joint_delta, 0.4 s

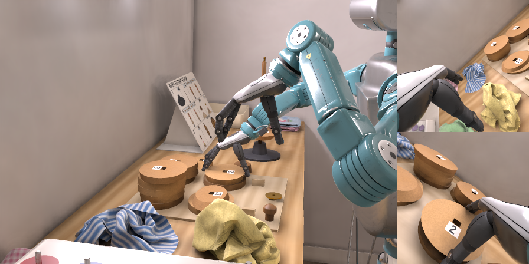R joints 77 46 -86 116 32 -65 83, 528 -135 818, 4 18 -98, 100 2 5, 96, tips 14 -23 119, 21 116 120, 4 108 124. L joints 56 66 -6 138 76 -109 49, 409 319 1053, 0 0 -100, -100 0 0, 96, tips 15 12 123, 21 -106 124, 4 -106 125. Torso joints 232. Base. Camera 313 1260 1289, 21 -95 -24, -98 -22 2

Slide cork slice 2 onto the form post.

R500498500495508502497500t501516504i500484505m500497500 L501499499499499500499500 B500500500
